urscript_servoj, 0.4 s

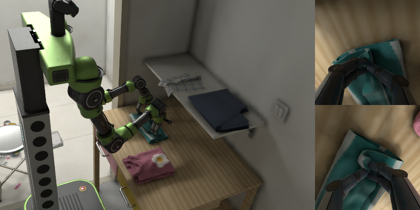R joints -17 16 92 14 -78 164, 565 -42 783, -14 0 -99, -81 -58 12, 0, tips 0 -7 142, 12 9 144, -12 7 144. L joints -5 13 97 15 -81 161, 566 146 782, -15 0 -99, 88 -45 -13, 0, tips 0 7 142, 12 -7 144, -12 -9 145. Torso joints 547. Base. Camera -274 -1381 2104, 43 69 -58, 88 -46 10
servoj([-0.2945, 0.2836, 1.6117, 0.2390, -1.3579, 2.8634]) # right
rq_move(255) # right
set_thumb([0.000, -0.007, 0.142]) # right
set_index([0.012, 0.009, 0.144]) # right
set_middle([-0.012, 0.007, 0.144]) # right
servoj([-0.0908, 0.2326, 1.6844, 0.2595, -1.4084, 2.8120]) # left
rq_move(255) # left
set_thumb([0.000, 0.007, 0.142]) # left
set_index([0.012, -0.007, 0.144]) # left
set_middle([-0.012, -0.009, 0.145]) # left
set_torso([0.547])
set_base([0.000, 0.000, 0.0000])

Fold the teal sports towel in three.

servoj([-0.3087, 0.2280, 1.7236, 0.2226, -1.3643, 2.8648]) # right
set_thumb([0.000, 0.009, 0.134]) # right
set_index([0.012, -0.005, 0.138]) # right
set_middle([-0.012, -0.006, 0.138]) # right
servoj([-0.0987, 0.1772, 1.7926, 0.2494, -1.3993, 2.8146]) # left
set_thumb([0.000, -0.008, 0.134]) # left
set_index([0.012, 0.006, 0.138]) # left
set_middle([-0.012, 0.006, 0.138]) # left
